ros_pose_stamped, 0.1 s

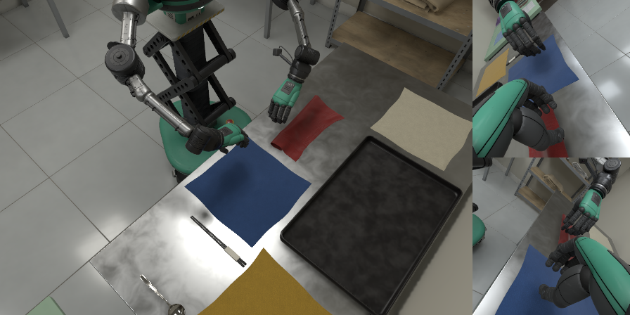R 525 -315 90, 1 18 -98, 0 98 18, 30, tips 15 24 125, 21 69 125, 4 70 125, -13 70 122, -28 72 109. L 547 -93 82, 0 -2 -100, -7 100 -2, 34, tips 15 -23 125, 21 -71 126, 4 -71 126, -13 -72 122, -28 -74 109. Base. Camera 1022 -824 1042, -39 42 -82, 73 68 0
right_pose: {position: {x: 0.5249, y: -0.3151, z: 0.0904}, orientation: {x: -0.001, y: 0.996, z: 0.089, w: 0.004}}
right_gripper: {position: 0.0303}
right_thumb: {thumb_x: 0.0147, thumb_y: 0.0242, thumb_z: 0.1245}
right_index: {index_x: 0.0215, index_y: 0.0694, index_z: 0.1252}
right_middle: {middle_x: 0.0040, middle_y: 0.0698, middle_z: 0.1253}
right_ring: {ring_x: -0.0129, ring_y: 0.0699, ring_z: 0.1216}
right_little: {little_x: -0.0280, little_y: 0.0720, little_z: 0.1094}
left_pose: {position: {x: 0.5469, y: -0.0929, z: 0.0823}, orientation: {x: 0.037, y: -0.999, z: 0.009, w: 0.000}}
left_gripper: {position: 0.0335}
left_thumb: {thumb_x: 0.0151, thumb_y: -0.0226, thumb_z: 0.1246}
left_index: {index_x: 0.0213, index_y: -0.0712, index_z: 0.1256}
left_middle: {middle_x: 0.0039, middle_y: -0.0710, middle_z: 0.1256}
left_ring: {ring_x: -0.0128, ring_y: -0.0716, ring_z: 0.1219}
left_little: {little_x: -0.0276, little_y: -0.0737, little_z: 0.1093}
base: {forward: 0.0000, left: 0.0000, turn_left: 0.000}

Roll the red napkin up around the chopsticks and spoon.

right_pose: {position: {x: 0.5249, y: -0.3147, z: 0.0905}, orientation: {x: -0.001, y: 0.996, z: 0.089, w: 0.004}}
right_gripper: {position: 0.0300}
right_thumb: {thumb_x: 0.0149, thumb_y: 0.0249, thumb_z: 0.1245}
right_index: {index_x: 0.0214, index_y: 0.0695, index_z: 0.1252}
right_little: {little_x: -0.0279, little_y: 0.0713, little_z: 0.1095}
left_pose: {position: {x: 0.5510, y: -0.0867, z: 0.0809}, orientation: {x: 0.098, y: -0.995, z: 0.009, w: 0.000}}
left_gripper: {position: 0.0369}
left_thumb: {thumb_x: 0.0152, thumb_y: -0.0205, thumb_z: 0.1246}
left_index: {index_x: 0.0213, index_y: -0.0723, index_z: 0.1257}
left_middle: {middle_x: 0.0039, middle_y: -0.0733, middle_z: 0.1255}
left_ring: {ring_x: -0.0127, ring_y: -0.0739, ring_z: 0.1218}
left_little: {little_x: -0.0276, little_y: -0.0747, little_z: 0.1093}
base: {forward: 0.0000, left: 0.0001, turn_left: 0.000}
